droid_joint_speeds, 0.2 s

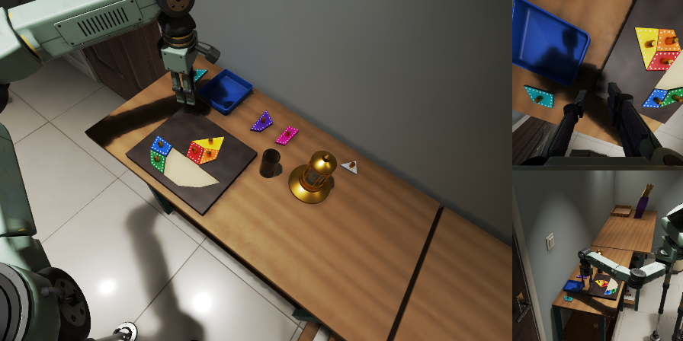R joints -47 103 83 91 76 97 42, 760 -1 86, -1 -1 -100, -100 -4 1, 34. Torso joints 558. Base. Camera 304 -237 603, 48 2 -88, 23 -97 10

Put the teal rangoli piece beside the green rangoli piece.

[0.39, -0.04, 0.16, -1.08, 0.16, 0.07, 0.71, 0.72, 0.000, 0.000, 0.000, 0.00]
